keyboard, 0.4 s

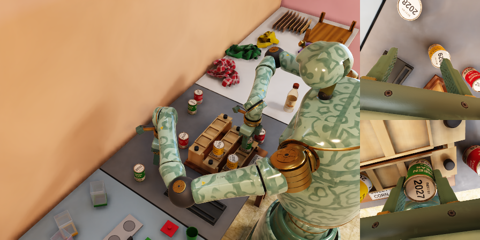R 305 1051 954, 1 100 -1, 58 0 81, 44. L -66 1008 845, -13 99 3, 23 0 97, 73. Base. Camera 1142, 1 70 72, 100 -2 0

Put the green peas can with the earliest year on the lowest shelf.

R> f4 x9
